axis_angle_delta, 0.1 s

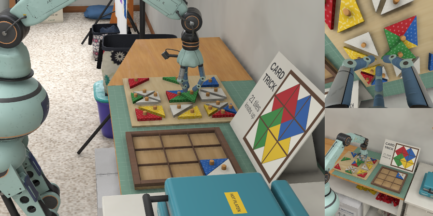R 608 -96 85, 0 1 -100, 77 64 1, 23, tips 0 -19 146, 17 10 147, -17 10 147. Base. Camera 242 -1875 842, 14 90 -42, 99 -14 2

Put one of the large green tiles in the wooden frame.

position: 1.7 4.2 -0.2; rotation: -0.04 0.00 -1.00 5.1; gripper: 2.3; thumb: 0.0 0.0 0.1; index: 0.0 0.0 0.0; middle: 0.0 0.0 0.0
base: 0.0 0.0 0.0
